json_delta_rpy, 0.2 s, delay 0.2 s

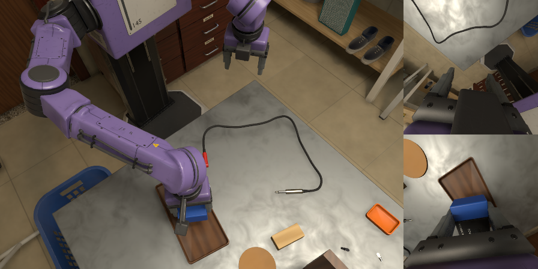R 638 -320 887, 3 -2 -100, -61 -79 0, 70. L 501 11 1022, -8 9 -99, -86 -51 2, 75. Camera 859 -437 1631, -41 32 -86, 69 72 -6

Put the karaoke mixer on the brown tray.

{"right": {"position": {"x": 5.1, "y": -1.6, "z": -7.5}, "rotation": {"roll": 0.6, "pitch": -0.4, "yaw": 4.6}, "grip": 0.65}}
